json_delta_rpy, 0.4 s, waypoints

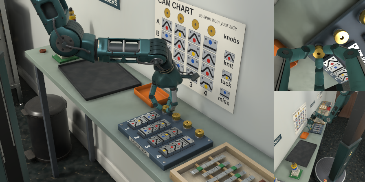R 479 91 49, -1 -1 -100, -52 -86 1, 20, tips 0 -19 151, 15 9 151, -16 9 151. Base. Camera 462 -976 729, -7 86 -50, 100 7 -1

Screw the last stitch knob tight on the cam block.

{"arm": {"position": {"x": -0.9, "y": -0.3, "z": 0.9}, "rotation": {"roll": 0.5, "pitch": -0.5, "yaw": -37.1}, "grip": 0.04, "thumb": {"thumb_x": 0.0, "thumb_y": 10.6, "thumb_z": -4.6}, "index": {"index_x": -15.0, "index_y": -10.0, "index_z": -8.5}, "middle": {"middle_x": 14.8, "middle_y": -8.8, "middle_z": -8.6}}, "base": {"forward": -0.4, "left": 0.0, "turn_left": 0.0}}
